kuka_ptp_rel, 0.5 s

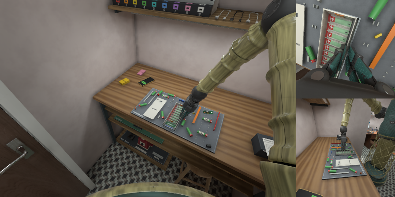R joints 120 20 4 102 -3 -13 22, 741 -299 48, 14 20 -97, -55 -80 -24, 12. Torso joints 793. Base. Camera 131 -6 796, 72 -5 -69, -7 -100 0

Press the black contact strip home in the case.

PTP_REL {A1 -1.01, A2 0.16, A3 0.23, A4 -0.58, A5 -0.02, A6 0.28, A7 -0.21}
GRIP(12.0)
